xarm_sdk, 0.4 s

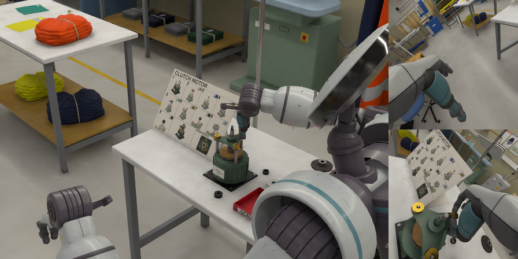R 787 -449 931, 0 -1 -100, 67 -75 0, 7, tips 26 38 133, 29 76 136, 9 55 79. L 635 436 1001, 0 0 -100, -100 0 0, 119, tips 21 13 152, 30 -130 154, 6 -130 154. Base. Camera -319 856 1924, 63 -59 -49, -69 -73 0
right.set_servo_cartesian([787.5, -449.2, 931.3, 179.7, 0.6, 41.8])
right.set_gripper_position(53)
right.move_thumb(26.2, 37.9, 133.3)
right.move_index(28.9, 76.2, 136.1)
right.move_middle(8.8, 55.3, 79.1)
left.set_servo_cartesian([634.7, 435.7, 1001.1, 180.0, 0.0, -90.0])
left.set_gripper_position(850)
left.move_thumb(21.4, 13.5, 151.9)
left.move_index(29.9, -129.6, 153.6)
left.move_middle(5.8, -130.1, 154.5)
base.move(0.0, 0.0, 0.0)

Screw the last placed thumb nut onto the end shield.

right.set_servo_cartesian([787.3, -447.1, 933.3, 180.2, 0.5, 41.9])
right.set_gripper_position(72)
right.move_thumb(25.8, 35.6, 132.4)
right.move_index(25.6, 77.6, 135.4)
right.move_middle(8.8, 55.3, 79.0)
left.set_servo_cartesian([634.8, 436.0, 1001.0, 180.0, 0.0, -90.0])
